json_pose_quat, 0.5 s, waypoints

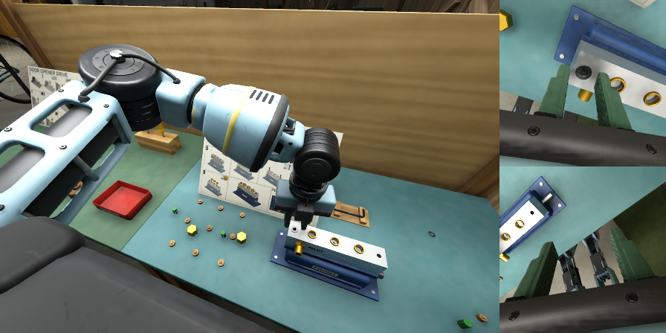R 362 -288 311, 0 0 -100, -43 -90 0, 58. L 414 5 144, 0 0 -100, 17 -98 0, 28. Base. Camera 156 28 546, 69 25 -68, 34 -94 0
{"right": {"position": [0.362, -0.288, 0.311], "rotation": [0.000, -0.976, 0.220, -0.002], "gripper": 0.058}, "left": {"position": [0.414, 0.005, 0.144], "rotation": [0.002, 0.996, 0.088, -0.001], "gripper": 0.028}, "base": [0.000, 0.000, 0.000]}

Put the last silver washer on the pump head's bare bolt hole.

{"right": {"position": [0.484, -0.346, 0.214], "rotation": [0.000, -0.980, 0.201, -0.002], "gripper": 0.033}, "left": {"position": [0.387, 0.120, 0.239], "rotation": [0.002, 0.990, 0.144, -0.001]}}
